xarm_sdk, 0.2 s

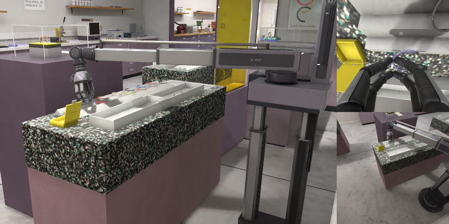R 479 -893 937, 11 29 -95, -99 0 -12, 0, tips 18 -7 147, 18 9 147, -18 6 146, -18 -6 146. Camera 1700 317 1362, -83 -48 -28, -51 86 1
arm.set_servo_cartesian([479.5, -893.1, 937.4, -172.8, 16.7, -87.7])
arm.set_gripper_position(0)
arm.move_thumb(18.4, -6.8, 146.7)
arm.move_index(18.4, 9.0, 146.5)
arm.move_middle(-18.4, 6.1, 146.0)
arm.move_ring(-18.4, -5.6, 146.2)

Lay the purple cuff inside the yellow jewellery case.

arm.set_servo_cartesian([535.2, -886.1, 936.9, -170.7, 15.4, -87.1])
arm.set_gripper_position(1)
arm.move_thumb(18.4, -0.2, 143.8)
arm.move_index(18.4, -1.4, 142.3)
arm.move_middle(-18.4, -2.7, 142.3)
arm.move_ring(-18.4, 3.2, 142.4)
